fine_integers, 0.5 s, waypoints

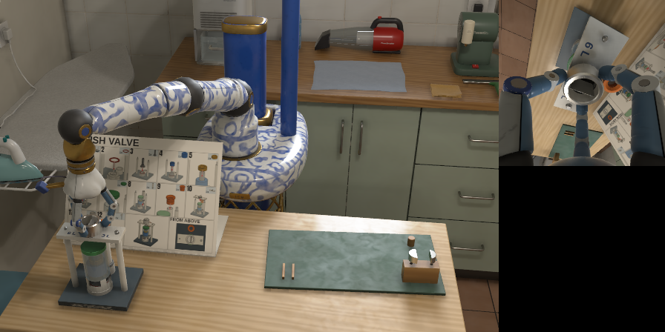R 637 -244 208, 1 -1 -100, -99 10 -1, 50, tips 0 -31 146, 31 15 146, -28 16 146. Base. Camera 1836 308 1102, -85 -13 -51, -14 99 -1
63716,-24399,20827,21035,-23264,211,4950,0,-3106,14600,3107,1540,14635,-2806,1643,14570,0,0,0

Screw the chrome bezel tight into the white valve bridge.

63765,-24336,20805,26425,-16859,102,5822,0,-3741,14605,3268,1752,14642,-3160,1869,14573,2,-14,0
